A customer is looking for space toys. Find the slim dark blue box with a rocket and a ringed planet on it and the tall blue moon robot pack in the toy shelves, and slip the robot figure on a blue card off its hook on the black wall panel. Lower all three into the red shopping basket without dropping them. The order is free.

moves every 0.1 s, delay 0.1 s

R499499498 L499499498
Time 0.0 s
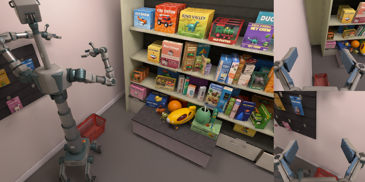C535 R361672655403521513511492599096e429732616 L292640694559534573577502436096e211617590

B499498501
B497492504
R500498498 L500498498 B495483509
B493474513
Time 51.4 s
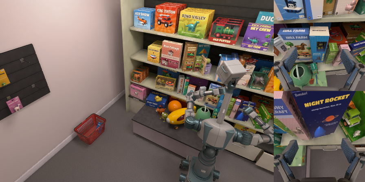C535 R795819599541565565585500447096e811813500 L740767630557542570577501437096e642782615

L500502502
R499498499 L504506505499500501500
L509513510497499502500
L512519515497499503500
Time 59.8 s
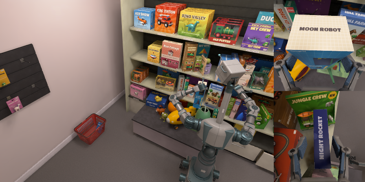C535 R810807622563574478466500406060e778777555 L681776651532558575592500461092e598789615

R508509492
R505506495
R503503496
R501501497
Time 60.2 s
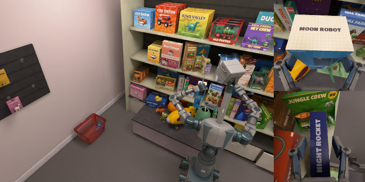C535 R813811620563575478466500406060e782780552 L681776650532558575592500461092e598789615

hold
hold
L500497498
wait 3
R499498497
hold
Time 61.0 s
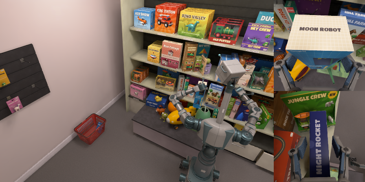C535 R814811620563575478466500406060e782780551 L681776650532558575592500461092e598789615

R499499498
hold
hold
R500498499500500500471
hold
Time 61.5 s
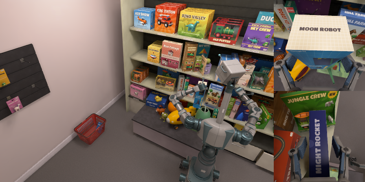C535 R813811620563575478466500406060e783780551 L681776650532558575592500461092e598789615

R500498499
hold
hold
hold
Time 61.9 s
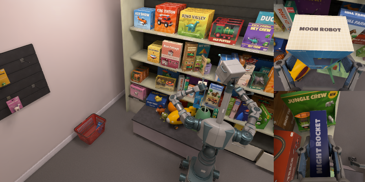C535 R813811620563575478466500406033e782780552 L681776650532558575592500461092e598789615

hold
R500498498500500500497
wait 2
R499496496
R499493495
R497488491500498500500e503492495
R493486485500494500500e512486486
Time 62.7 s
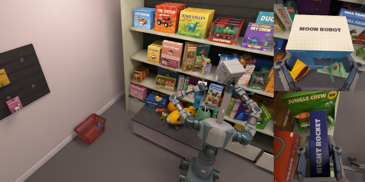C535 R813810619563575477466500406033e783780551 L681776651532558575592500461092e598789615

R488487477500489500500e521482474
R485490471500485500500e524480468
R482491468500483501500e522479463 Le500501500
R481492468500483501500e517478465
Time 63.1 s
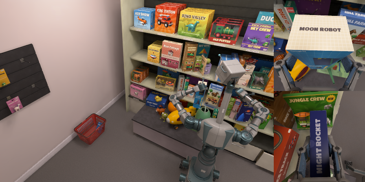C535 R809806611566574488482500402033e792772539 L681776651532558575592500461092e599789615

R481492471499482501500e513479466
R481491473499482501500e511483468
R481490474499482501500e511490470
R480490475500482501500
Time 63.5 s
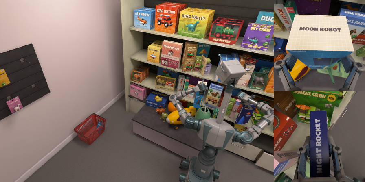C535 R801803599567574506509500400033e799762522 L681776650532558575592500461092e598789615

R481490482500482501500
R482489491499481500500
R482488502499481500500
R482487510500481500500
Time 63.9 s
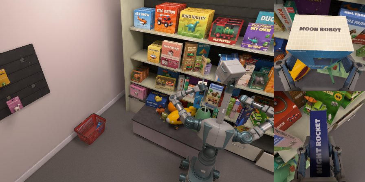C535 R793800591562574525537500407033e804762511 L681776650532558575592500461092e598789615

R482487514500481500500
R482487514500482500500
R482486514501482501500
R482487513501481501500
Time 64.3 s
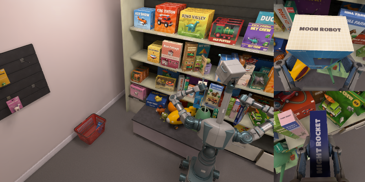C535 R785795597553574541561499421033e804761510 L681776650532558575592500461092e598789615

R483487513500481500500
R483487513500481499500
R483487513501482500500
R484488511501483500500
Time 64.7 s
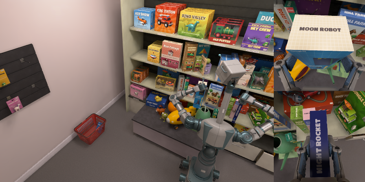C535 R778790603539574554582500442033e804761510 L681776650532558575592500461092e598789615

R487490508500487500500
R491493505500492500500
R496495502501496500500
hold
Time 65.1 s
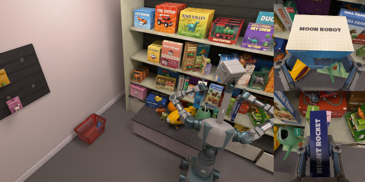C535 R772786608527575561591500459033e804761511 L681776650532558575592500461092e598789615

hold
hold
B499501500
B493507503
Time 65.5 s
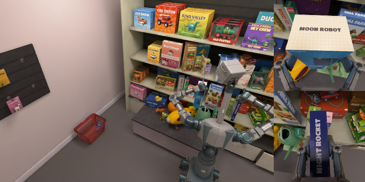C535 R772786608527574562592500460033e804762511 L681776650532558575592500461092e598789615

B483518507
B474527510
B471530510
B475526509
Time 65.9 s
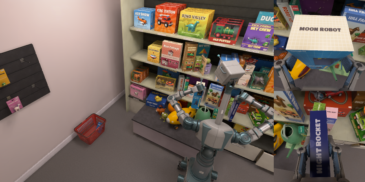C535 R763787606525574562592501462033e795761510 L672776647531558576593500462092e587789610

B485514506
R506502500 B496506504
B503509507
B506520514
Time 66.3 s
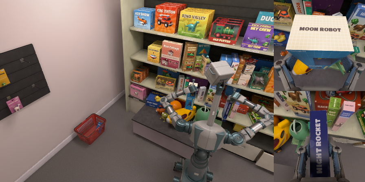C535 R746786605525574563593499464033e784762509 L654776644530558576593499464092e575789605

B507534521
B509546527
B510556532
B511560536
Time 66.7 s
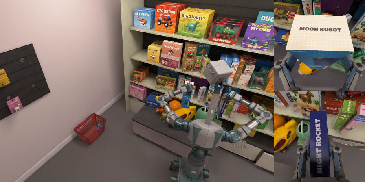C535 R733787617519574564595501469033e771761525 L639775650524557578595501470092e556790608

B511562538
R501497497500500500500 B511562539
R504498496 B511561539
B510557537
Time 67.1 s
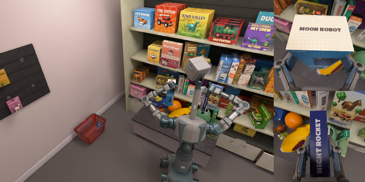C535 R689786641513574566598500481033e741761553 L591776663516558580598499481092e517790610

B509553534
L503496497501500500500 B509547530
B507538524
B505528518
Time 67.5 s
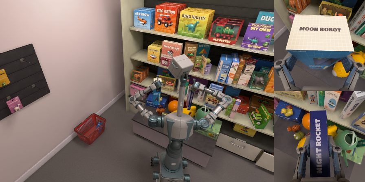C535 R652786656506574567600500491033e713762574 L552776668508558581600499491092e486789609

B503516510
B503507505
B505507507
B512515515
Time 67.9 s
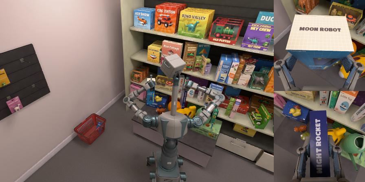C535 R638786661504574567600499495033e703762580 L538776669504557582600499495092e475789608

B520527524
B526538533
B530545540
B534550546
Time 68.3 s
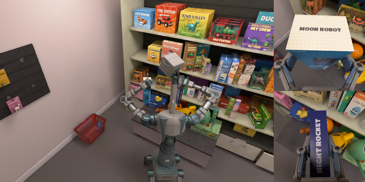C535 R621787673498574567600501502033e687761598 L522775674498558582600501502092e457790607

B536551547
B536550548
B534547547
B532544544
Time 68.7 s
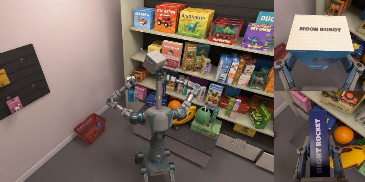C535 R572786692490574566599499516033e651761628 L473776679487558581599499516092e422790604

B528539538
L502497498 B522531530
B515522521
B509511511
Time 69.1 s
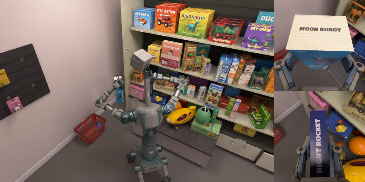C535 R534787703482575564596499528033e622762648 L437776679478558579596499528092e397789599

B505504505
B510504509
B520509517
B532516526
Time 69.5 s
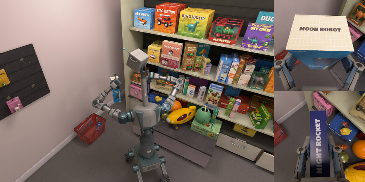C535 R527786706479574564595500531033e615762653 L431775678475557578595500531092e391789598

B541522534
B549526541
B553528546
B556529548
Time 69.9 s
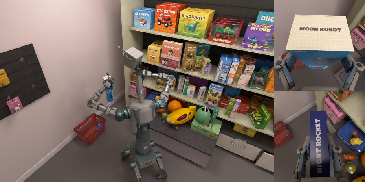C535 R497787719473574561592500540033e589761676 L405776682467558575592500540092e373790596

B557528548
B555527547
B551525544
B545522539
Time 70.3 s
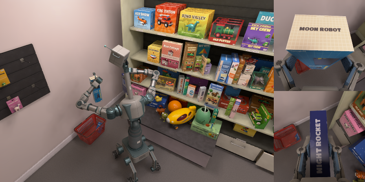C535 R451787732465574557585500553033e549761703 L365776682457558569585500553092e347789593

B538518533
B528514525
B518509516
B508504507
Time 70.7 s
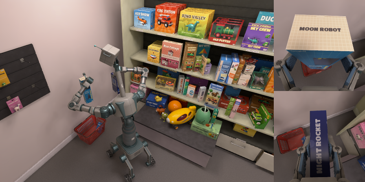C535 R419787737459575553579500561033e520762718 L338776678450558565579499562092e330789588

B508501506
B517502513
B530504523
B542507532
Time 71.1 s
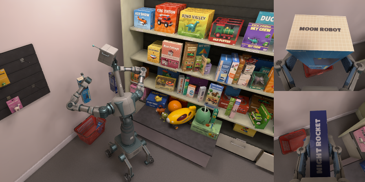C535 R413785738457574552577500564033e513762723 L334774677447557563577500564092e326789588

B552508538
B558509543
B561510546
B562510547
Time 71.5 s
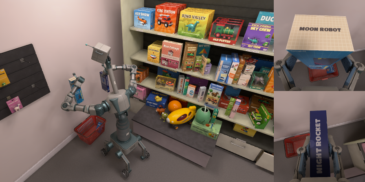C535 R379787746452574546569500572033e480762741 L307776676441558557569500572092e311790585

B559509544
B553507541
B545506535
B536505527
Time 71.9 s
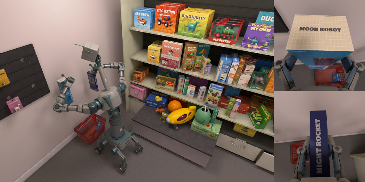C535 R338787749446575539559500581033e440762758 L276776670434558548559500581092e293789581

B524503518
B510501508
hold
hold
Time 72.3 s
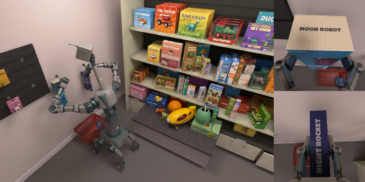C535 R320787749444575536554500584033e422762764 L263776666431558544554499584092e286789578

hold
hold
hold
hold
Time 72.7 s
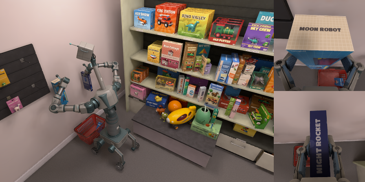C535 R321787749444574536554500584033e422762764 L265776667431558544554500584092e286789579

hold
hold
hold
R501503497
